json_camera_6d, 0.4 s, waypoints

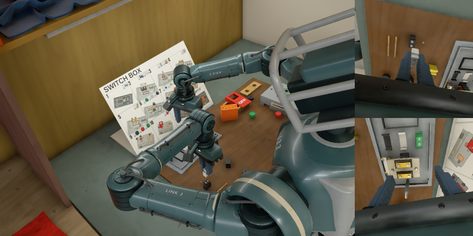R 42 16 1308, 12 75 65, -84 -27 47, 76. L 96 167 1136, 12 76 64, -65 -43 63, 12. Base. Camera 957, -12 -76 -64
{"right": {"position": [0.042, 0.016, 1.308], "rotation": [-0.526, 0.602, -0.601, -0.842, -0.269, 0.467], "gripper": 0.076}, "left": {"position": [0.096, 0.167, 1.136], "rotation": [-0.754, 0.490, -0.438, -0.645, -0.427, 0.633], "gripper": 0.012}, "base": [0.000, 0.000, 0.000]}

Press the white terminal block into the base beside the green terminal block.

{"right": {"position": [0.165, -0.056, 1.351], "rotation": [-0.078, 0.653, -0.753, -0.990, 0.040, 0.137], "gripper": 0.076}, "left": {"position": [0.038, 0.084, 1.256], "rotation": [-0.677, 0.534, -0.507, -0.727, -0.374, 0.576], "gripper": 0.008}, "base": [0.000, 0.000, 0.000]}
